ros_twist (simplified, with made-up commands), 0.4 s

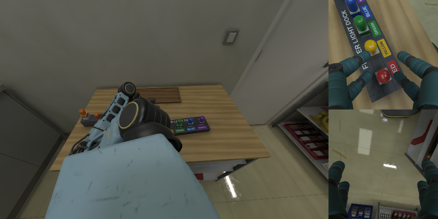R 411 -180 274, 0 0 -100, 0 100 0, 112, tips 19 -66 131, 19 66 131, -19 66 131, -19 -66 131. L 135 452 129, 54 -34 -77, -53 -85 0, 39, tips 19 29 132, 19 -27 132, -19 -26 132, -19 25 132. Base. Head 74 47. Camera 73 79 617, 18 65 -74, 96 -27 0

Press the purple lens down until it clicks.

right_twist: {linear: {x: -0.001, y: -0.003, z: 0.000}, angular: {x: 0.00, y: 0.00, z: 0.00}}
right_gripper: {position: 0.112}
right_thumb: {thumb_x: 0.000, thumb_y: 0.000, thumb_z: 0.000}
right_index: {index_x: 0.000, index_y: 0.000, index_z: 0.000}
right_middle: {middle_x: 0.000, middle_y: 0.000, middle_z: 0.000}
right_ring: {ring_x: 0.000, ring_y: 0.000, ring_z: 0.000}
left_twist: {linear: {x: -0.001, y: -0.003, z: 0.172}, angular: {x: 0.00, y: 0.00, z: 0.00}}
left_gripper: {position: 0.047}
left_thumb: {thumb_x: 0.000, thumb_y: -0.003, thumb_z: -0.002}
left_index: {index_x: 0.000, index_y: 0.003, index_z: -0.001}
left_middle: {middle_x: 0.000, middle_y: 0.000, middle_z: 0.000}
left_ring: {ring_x: 0.000, ring_y: 0.000, ring_z: 0.000}
cmd_vel: {linear: {x: 0.000, y: 0.000}, angular: {z: 0.000}}
head: {pan: 0.00, tilt: 0.00}
